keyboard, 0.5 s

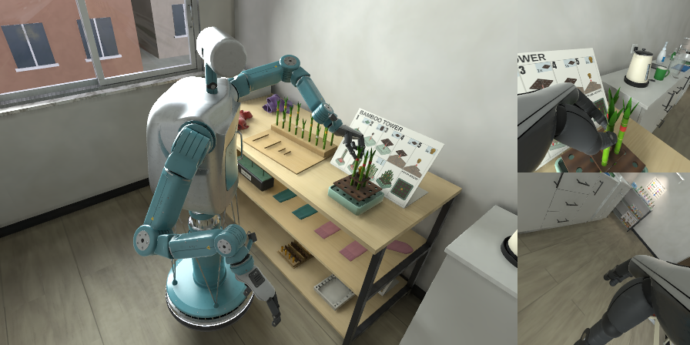R 26 822 523, -1 100 -1, 72 0 -69, 96, tips 15 -12 123, 21 106 124, 4 106 125. L 411 668 1088, 16 69 -71, -98 1 -21, 0, tips 15 -37 124, 16 -58 125, 7 -45 63. Base. Camera 879, 1 57 82, 100 -2 0

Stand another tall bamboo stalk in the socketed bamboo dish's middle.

L> f7 s1
